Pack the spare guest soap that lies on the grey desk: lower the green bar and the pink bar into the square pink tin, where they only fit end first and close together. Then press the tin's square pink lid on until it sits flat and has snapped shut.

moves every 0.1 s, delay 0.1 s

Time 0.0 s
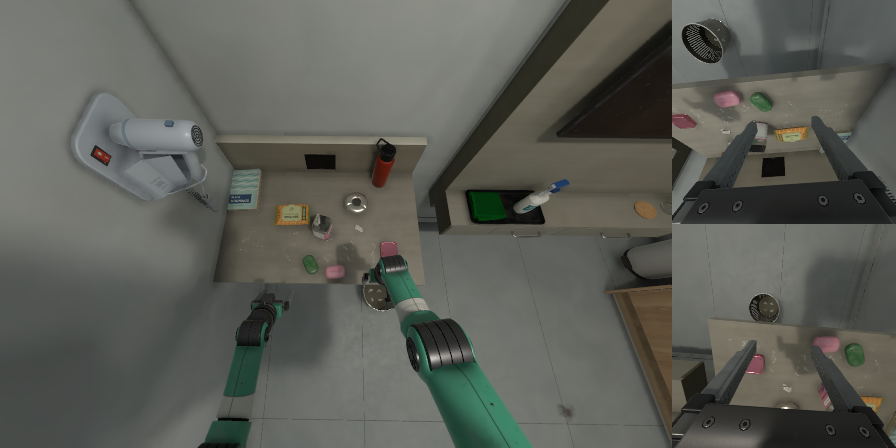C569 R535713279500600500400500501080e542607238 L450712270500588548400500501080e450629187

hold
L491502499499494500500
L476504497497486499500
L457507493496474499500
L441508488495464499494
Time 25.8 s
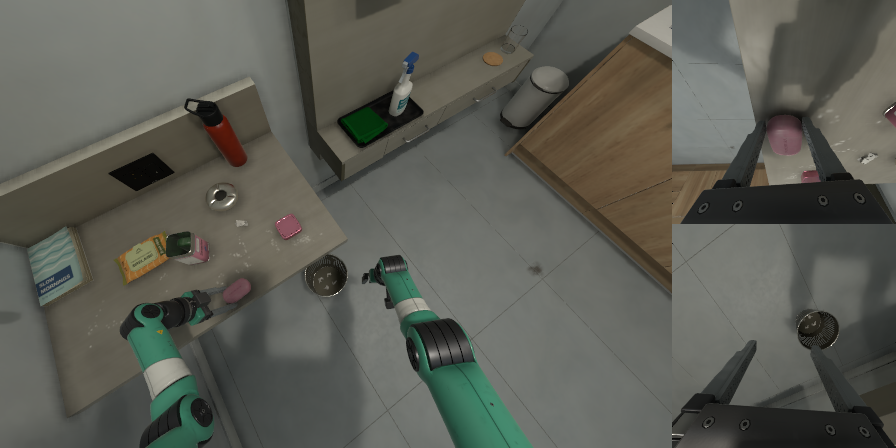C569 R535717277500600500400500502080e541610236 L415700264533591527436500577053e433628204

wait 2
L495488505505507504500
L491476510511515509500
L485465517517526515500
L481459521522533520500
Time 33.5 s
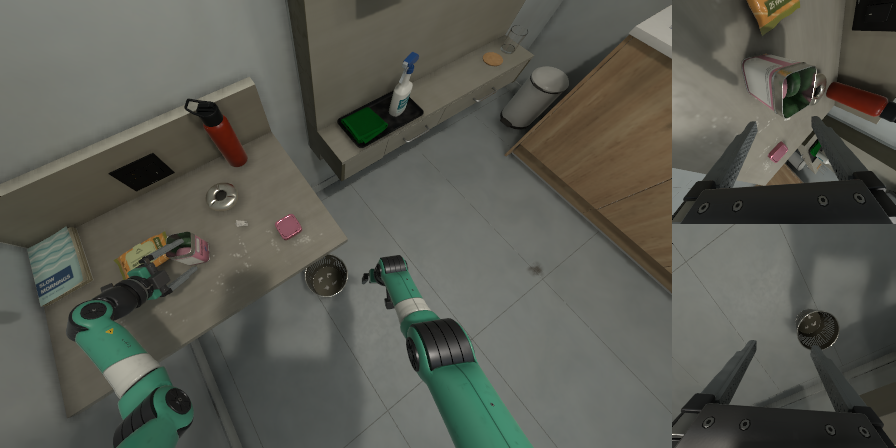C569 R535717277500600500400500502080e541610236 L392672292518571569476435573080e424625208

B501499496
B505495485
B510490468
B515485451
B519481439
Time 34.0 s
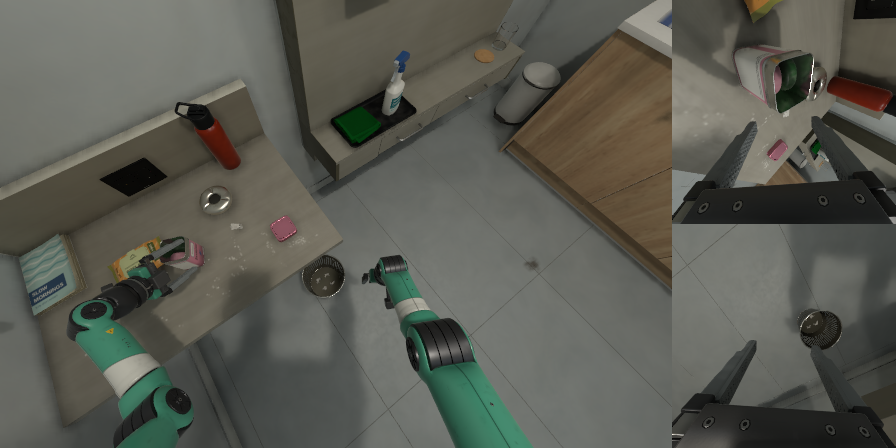C569 R542715281500600500400500505080e548609240 L400670300520570568479435573080e431623218

B522478431
B522477428
B521477430
B519480437
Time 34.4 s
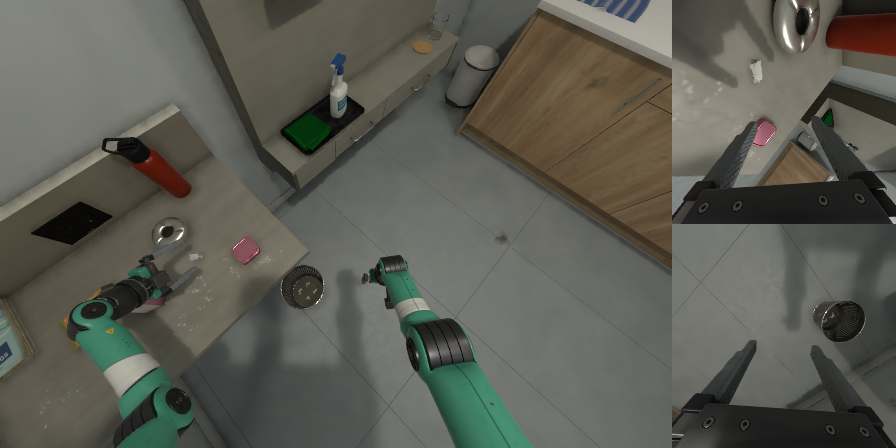C569 R541715279500600500400500507080e548609237 L399670300521571568480435574080e430623217

B516484448
B512489463
B506494480
hold
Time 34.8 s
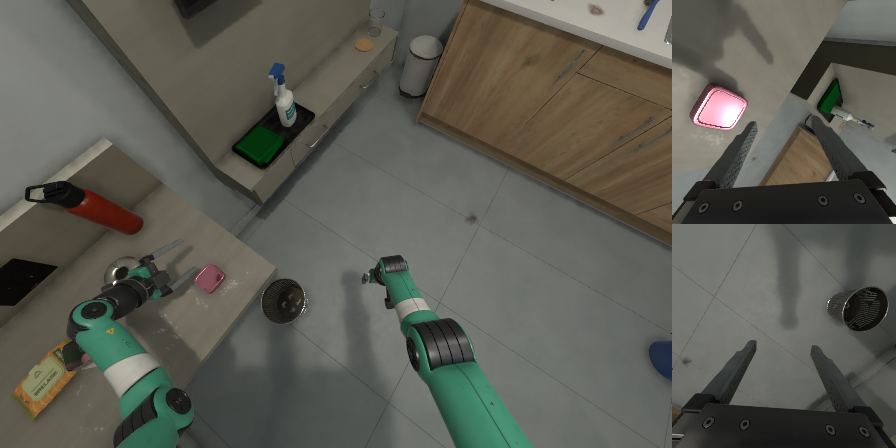C569 R538714278500600500400500504080e544608236 L396669294519571568478435573080e427622210

hold
hold
hold
hold
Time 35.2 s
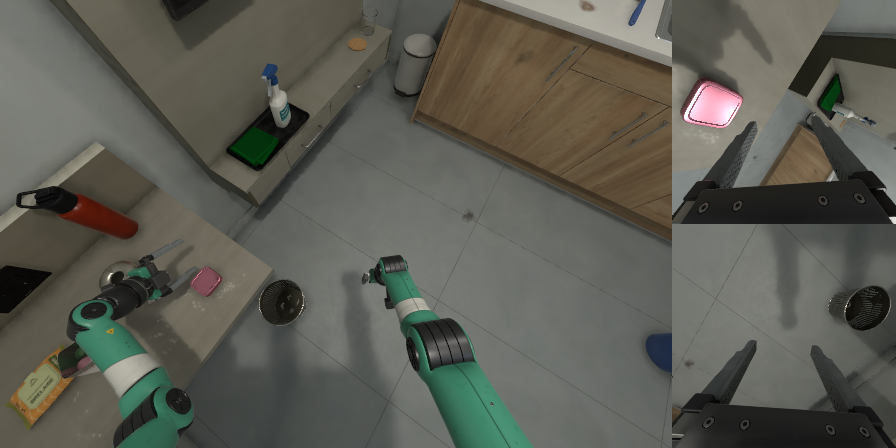C569 R535715278500600500400500502080e541609237 L392670291518571569476435572080e425623208

hold
L501513492494494493500
L502527484486487485500
L505539475477479475500
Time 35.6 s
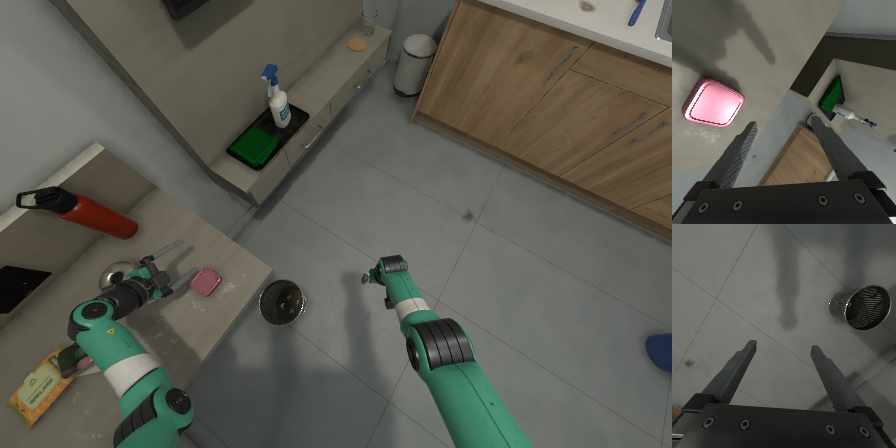C569 R535715278500600500400500502080e541609237 L393674289519573566468441574080e425623208

L506541472472474470500
L506535474472470469500
L505528478475469473500
L504524484481473479500
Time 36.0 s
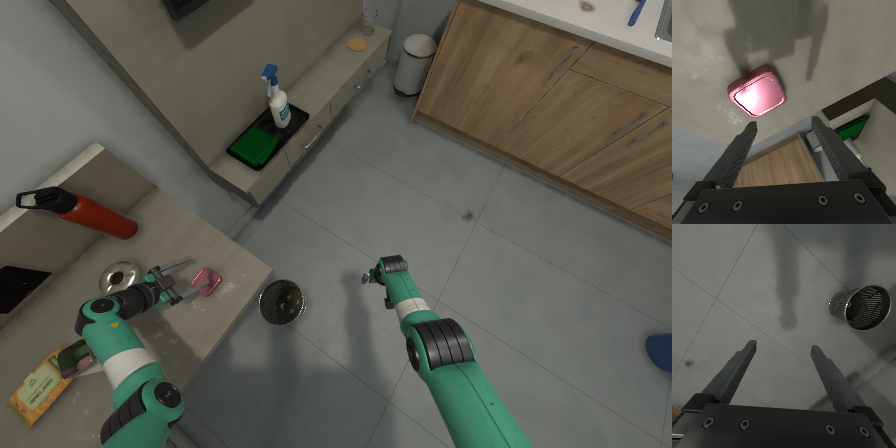C569 R535715278500600500400500502080e541609237 L394686281527583549431482570080e420620211

L503521488487479486500
L501516493492487492500
L500509497
L500504499
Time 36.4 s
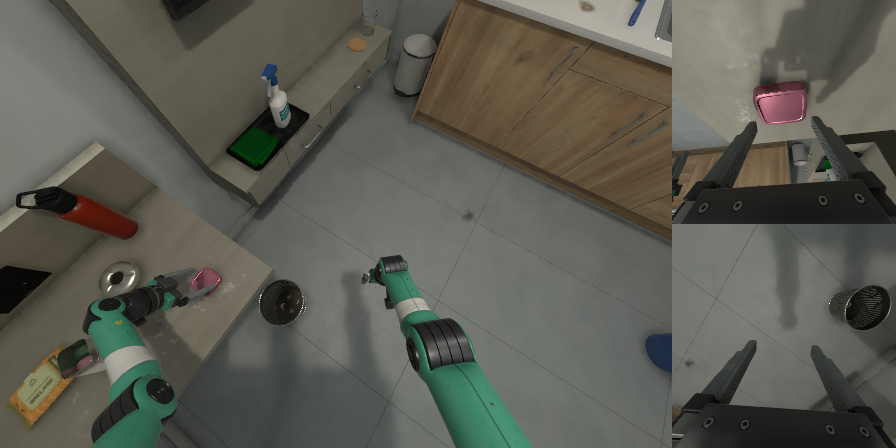C569 R535715278500600500400500502080e541609237 L395692278530585544417500556080e419619213

hold
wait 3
L500503500
L501506500
L500508500
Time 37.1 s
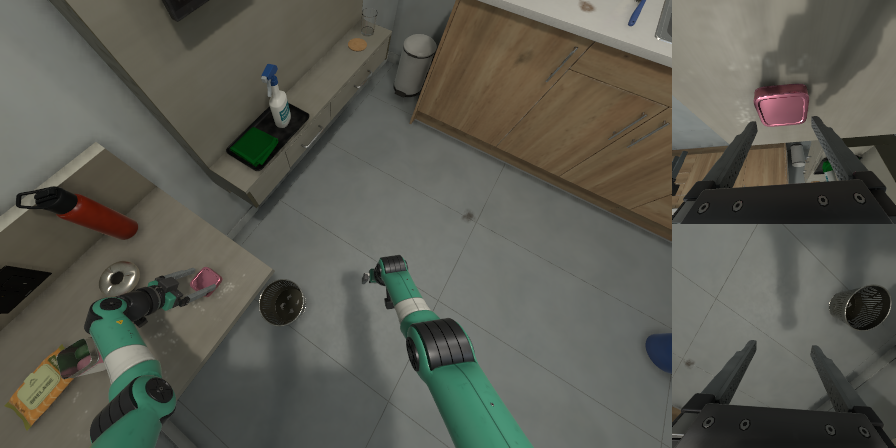C569 R535715278500600500400500502080e541609237 L395693278530585544417500556080e418619213

L500508500
L500507500
L500505500
L500503500
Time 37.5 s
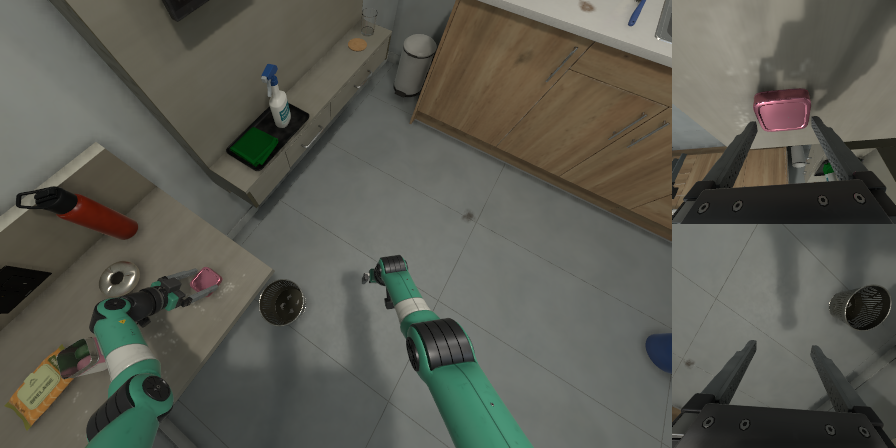C569 R535715278500600500400500502080e541609237 L395695278530585544417500556080e418618213

hold
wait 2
L500502500500499500484
hold
hold
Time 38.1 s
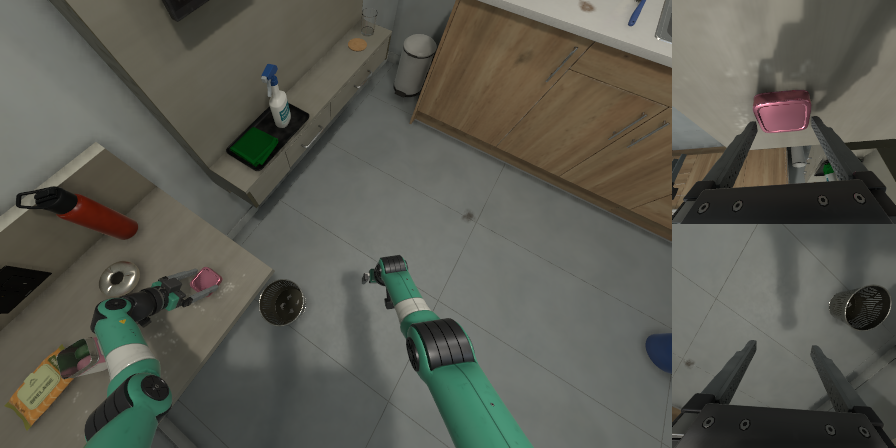C569 R535715278500600500400500502080e541609237 L395696278530585544417500556077e417618214

L500502499500500500500
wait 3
L490493496499497500500
L479484491499493500500
L462473484498486500500
